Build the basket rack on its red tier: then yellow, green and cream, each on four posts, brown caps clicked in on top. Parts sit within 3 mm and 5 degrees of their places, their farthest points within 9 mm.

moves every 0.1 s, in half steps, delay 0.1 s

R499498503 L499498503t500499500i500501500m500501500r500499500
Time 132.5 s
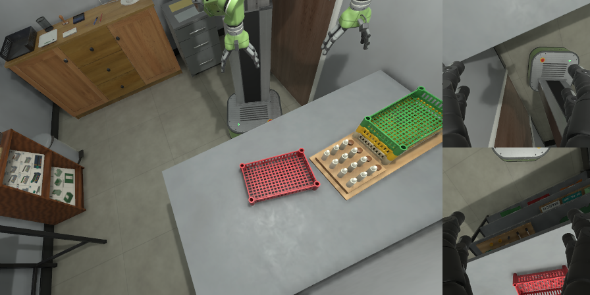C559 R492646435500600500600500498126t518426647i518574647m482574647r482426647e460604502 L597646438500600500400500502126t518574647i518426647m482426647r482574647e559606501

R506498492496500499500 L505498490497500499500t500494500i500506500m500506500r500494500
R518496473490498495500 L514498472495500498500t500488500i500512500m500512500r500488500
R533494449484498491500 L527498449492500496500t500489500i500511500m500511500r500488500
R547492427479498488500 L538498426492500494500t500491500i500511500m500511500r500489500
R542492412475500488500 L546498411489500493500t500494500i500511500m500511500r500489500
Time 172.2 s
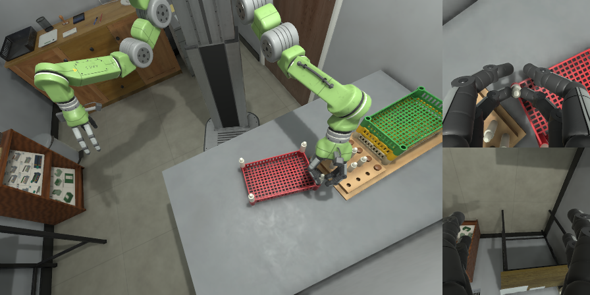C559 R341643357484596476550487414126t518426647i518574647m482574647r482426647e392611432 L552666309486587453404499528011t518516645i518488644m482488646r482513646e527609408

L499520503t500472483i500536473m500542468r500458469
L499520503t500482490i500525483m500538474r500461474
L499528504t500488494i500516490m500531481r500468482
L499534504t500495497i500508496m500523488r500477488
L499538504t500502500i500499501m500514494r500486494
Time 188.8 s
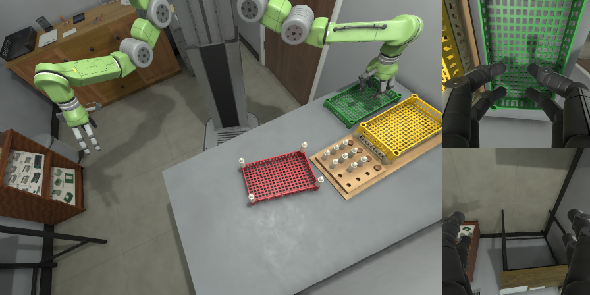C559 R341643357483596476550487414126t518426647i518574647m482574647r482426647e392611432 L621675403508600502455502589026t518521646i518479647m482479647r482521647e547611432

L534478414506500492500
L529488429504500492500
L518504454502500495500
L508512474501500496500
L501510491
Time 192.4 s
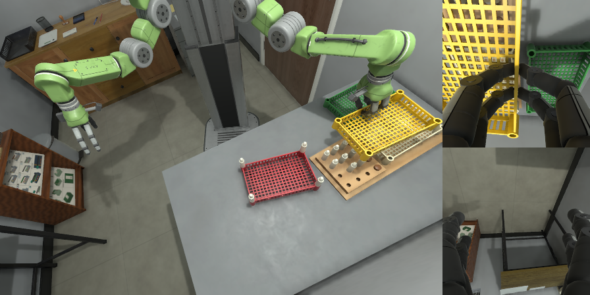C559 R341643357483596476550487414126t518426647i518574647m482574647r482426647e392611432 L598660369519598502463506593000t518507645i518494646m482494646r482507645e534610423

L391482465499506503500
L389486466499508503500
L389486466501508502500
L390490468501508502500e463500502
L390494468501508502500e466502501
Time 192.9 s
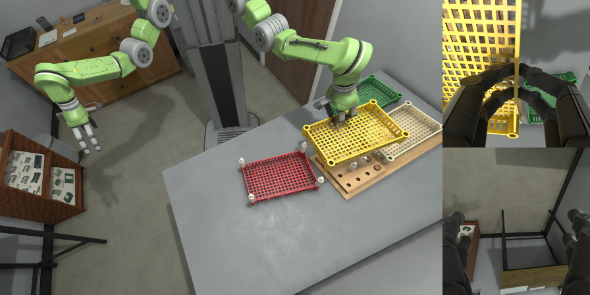C559 R341643357483596476550487414126t518426647i518574647m482574647r482426647e392611432 L574656361519598500469506595000t518507645i518494646m482494646r482507645e521610425

L390498468498508501500
L391498465498506501500
L392502467501506502500
L392502467501508502500
L394506467501508502500
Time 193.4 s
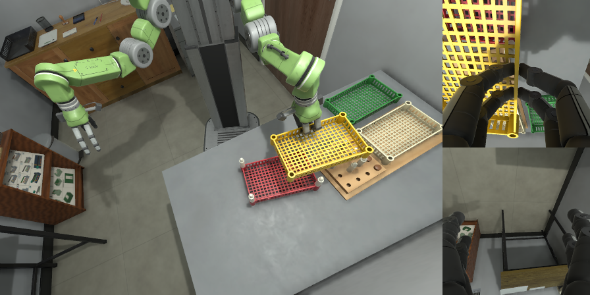C559 R341643357483596476550487414126t518426647i518574647m482574647r482426647e392611432 L543655351519598499475505597000t518507645i518494646m482494646r482507645e513609424

L399510469499508503500
L411516473498506501500
L430522480498504501500
L454524488
L477522495499502503500
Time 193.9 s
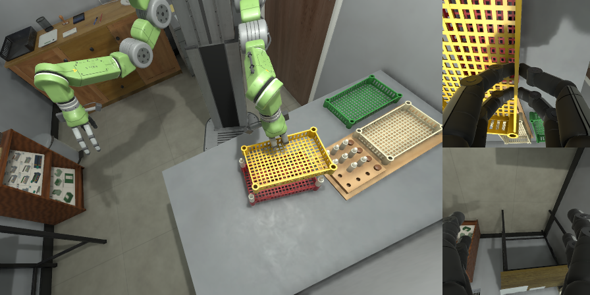C559 R341643357484596476550487414126t518426647i518574647m482574647r482426647e392611432 L519658343519598499481505598000t518507645i518494646m482494646r482507645e506608420

L492514501
hold
hold
hold
hold
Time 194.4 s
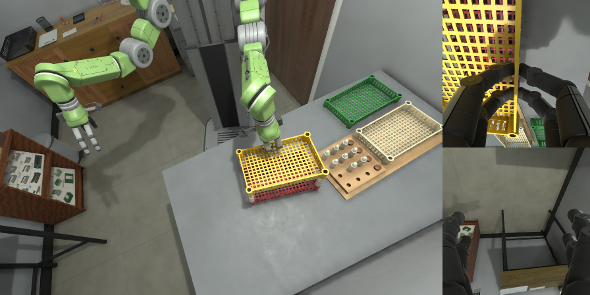C559 R341643357484596476550487414126t518426647i518574647m482574647r482426647e392611432 L516662342518598498482505598000t518507645i518494646m482494646r482507645e505609420

hold
L503498501
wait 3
L503510501497500499500
L503520501
L503524501
L503518501
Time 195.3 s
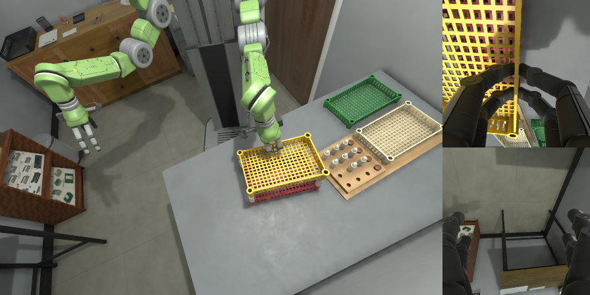C559 R341643357484596476550487414126t518426647i518574647m482574647r482426647e392611432 L516664342518598497482506598000t518507645i518494646m482494646r482507645e506610420

L503516501500498500500
L501512502503498501500m500542466r500459468
L500510500504500501500
L501508502504500501500
L501506502
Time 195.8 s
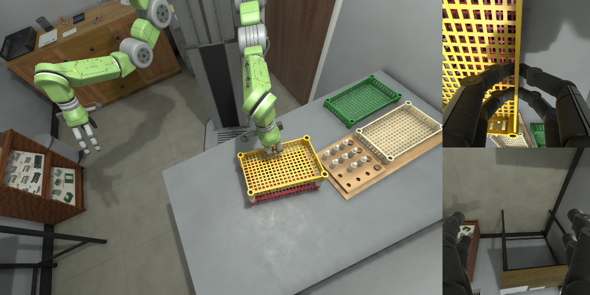C559 R341643357484596476550487414126t518426647i518574647m482574647r482426647e392611432 L516668342518598499481504598000t518507645i518494646m482494646r482507645e506611419

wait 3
Lt500485492i500525486m500524486r500476487
Lt500499500i500501500m500501500r500499500
Lt500501500i500499500m500499500r500501500
Lt500501500i500499500m500499500r500501500
Lt500501499i500499499m500499499r500501499
Lt500502499i500498499m500498499r500502499
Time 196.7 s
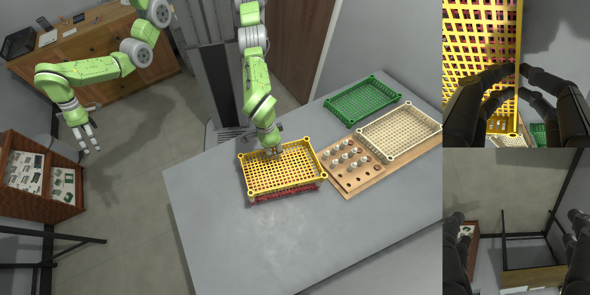C559 R341643357484596476550487414126t518426647i518574647m482574647r482426647e392611432 L516669342518598500481503598001t518509646i518492647m482492647r482509646e506611419

Lt500510500i500488500m500489500r500510500
Lt500512501i500487500m500488500r500511500
Lt500508502i500490501m500491501r500509501
Lt500502501i500496500
hold
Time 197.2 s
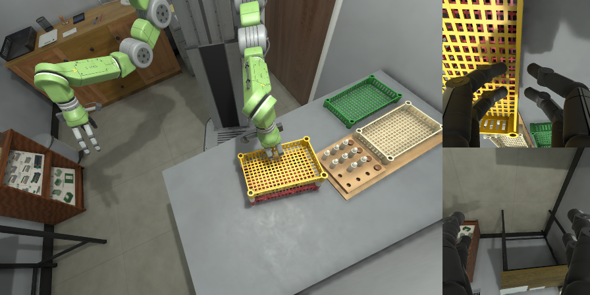C559 R341643357484596476550487414126t518426647i518574647m482574647r482426647e392611432 L516669342518598500481503598025t518521647i518480647m482480646r482520646e506611419

Lm500499500
L501488502
L501470502
L504448499
L506428492
L515432470503500501500
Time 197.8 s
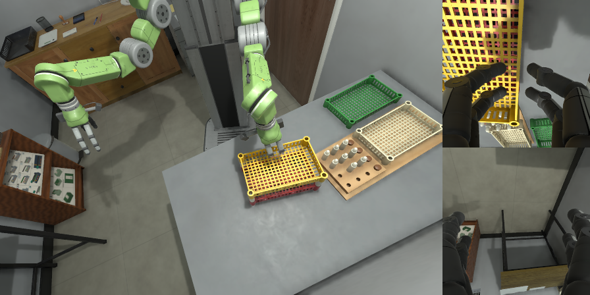C559 R341643357484596476550487414126t518426647i518574647m482574647r482426647e392611432 L517661341518598500481503598025t518521647i518479646m482479647r482521647e506609418

L529460437504500501500
L537502422504500501500
L532538428503500501500
L522556452
L510558480
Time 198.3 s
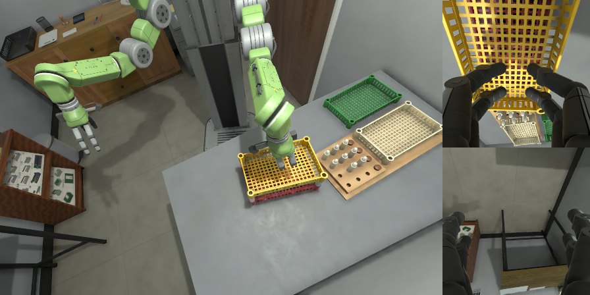C559 R341643357484596476550487414126t518426647i518574647m482574647r482426647e392611432 L523659326517599504481499598025t518521647i518479646m482479647r482521647e508601402

L504548499
L500538506
L499528504
L499528503500500500500
L502524499
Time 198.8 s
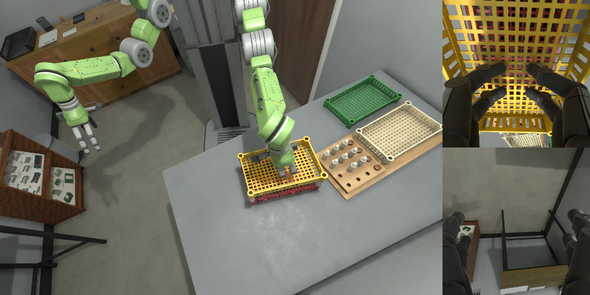C559 R341643358484596476550487414126t518426647i518574647m482574647r482426647e392611432 L524670325517599503481500598025t518521647i518479646m482479647r482521647e509605400

L500524500
L502526506
Lt500500501i500499501
hold
Lt500501501
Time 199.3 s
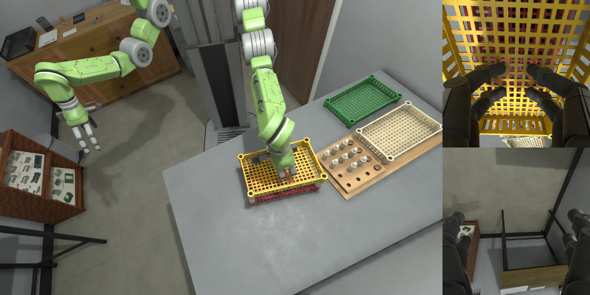C559 R341643358484596475550486414126t518426647i518574647m482574647r482426647e392611432 L524671324516599502481501598025t518520646i518479646m482479647r482521647e509605399

hold
L502518506t501501501
L500506506
L502490506t501501502i500499502
L502472506
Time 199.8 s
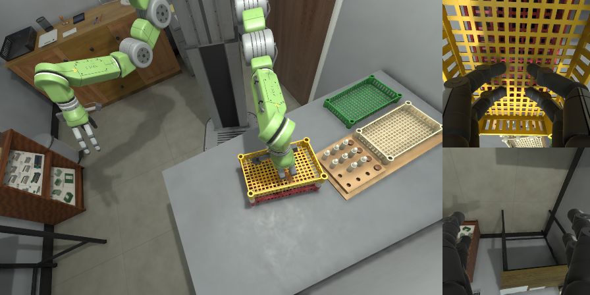C559 R341643357484596476550487414126t518426647i518574647m482574647r482426647e392611432 L524671324516599503481500598025t519520646i518479646m482479647r482521647e509605399

L512448504498496501500t500501500
L529432505494486506500t499500499i500501499
L547436503489478510500t499499499e528484503
L559458501488472515500e535492505
L565480499487468517500
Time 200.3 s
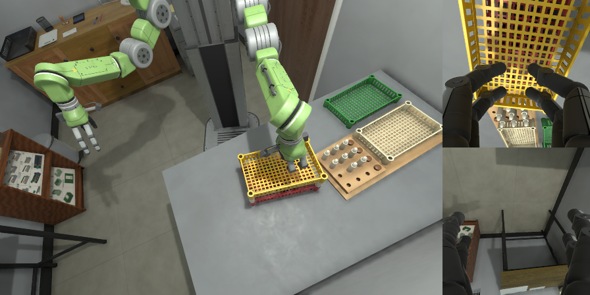C559 R341643357484596476550487414126t518426647i518574647m482574647r482426647e392611432 L530658324511599499470504595026t518521647i518479647m482479647r482521647e512601401

L569494498485468518500
L568500500484468516500
L566500501484468516500
L562498502484468516500
L564498501484468516500
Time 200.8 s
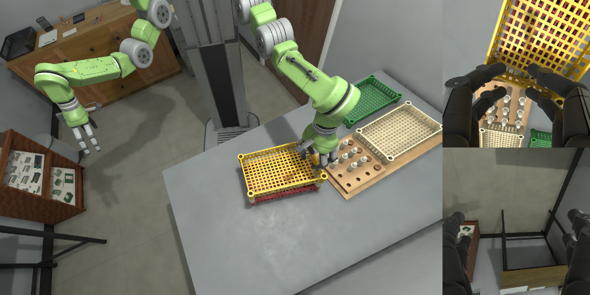C559 R341643357484596476550487414126t518426647i518574647m482574647r482426647e392611432 L547657323498599488443509582025t518521647i518479647m482479647r482521647e522601403

L564500501484468516500
L564500501484468516500
L565500503484468516500
L565498503484466516500
L566500503484466516500
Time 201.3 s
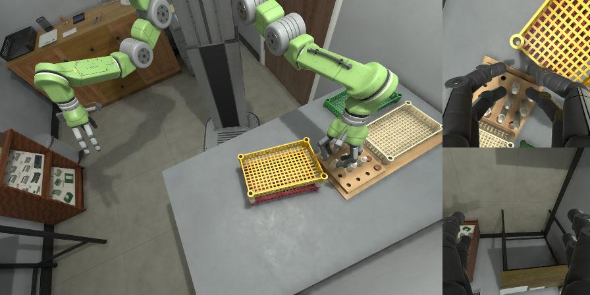C559 R341643357484596476550487414126t518426647i518574647m482574647r482426647e392611432 L563657323489596473421509561025t518521647i518479647m482479647r482521647e531602406

L565502503484468516500
L565510505484468516500
L565522505484468516500
L558538503486472513500
L543552502491480510500
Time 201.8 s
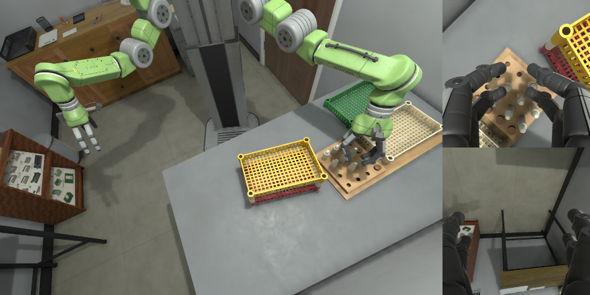C559 R341643357484596476550487414126t518426647i518574647m482574647r482426647e392611432 L580660323486589457406502535025t518521647i518479647m482479647r482521647e539602409

L525556504494488506500
L511544502496494501500
L501526504
L499508503
hold
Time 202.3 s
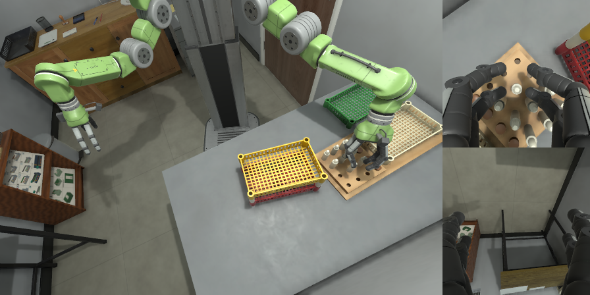C559 R341643357483596476550487414126t518426647i518574647m482574647r482426647e392611432 L585671323486587452404500528025t518521647i518479647m482479647r482521647e543605410

hold
hold
L498500501
Re501490502 L498502501t500497500i500503500m500503500r500497500e501486497
L496516501t500495500i500505500m500505500r500495500e502490495
L497528503t500495500i500505500r500495500e502498495
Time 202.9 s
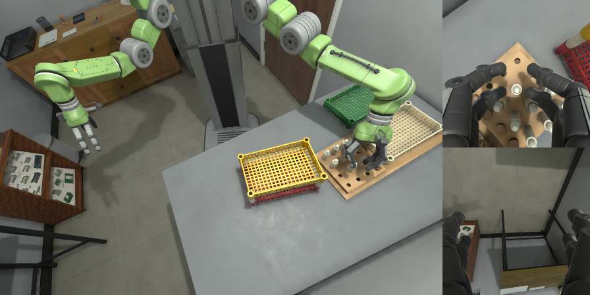C559 R341643357483596476550487414126t518426647i518574647m482574647r482426647e392610432 L585671323486587452404500528024t518520647i518480647m482479647r482521647e543605410

L496536506t500495500i500505500m500505500r500495500
L500524500t500495500i500505500m500505500r500495500
L499514503t500497498i500505498m500505498r500495498
Lt500487494i500519491m500519491r500481491
L499498503t500497499i500505498m500505498r500495498
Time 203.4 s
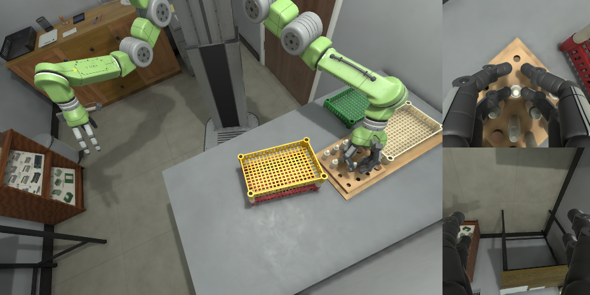C559 R341643357484596476550487414126t518426647i518574647m482574647r482426647e393610432 L585678323486587452404500528008t518512646i518488646m482487646r482513646e544605409

Lt500491497i500512495m500516493r500483493
Lt500498500i500502500m500509497r500491497
L499494503t500502501i500497501m500504499r500496499
L499480503
L499460503t500504502i500494503m500501501r500500501
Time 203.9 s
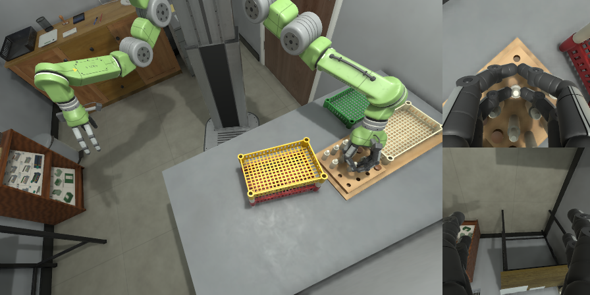C559 R341643357483596476550487414126t518426647i518574647m482574647r482426647e392610432 L585677323486587452404500528000t518508645i518493644m482487646r482512646e543605409

L494440502r500499501
L488424502500502500500i500497502
L470414504500508500500m500502500
L451408506500512500500m500503500r500497499
L431414509501516502500e467492515
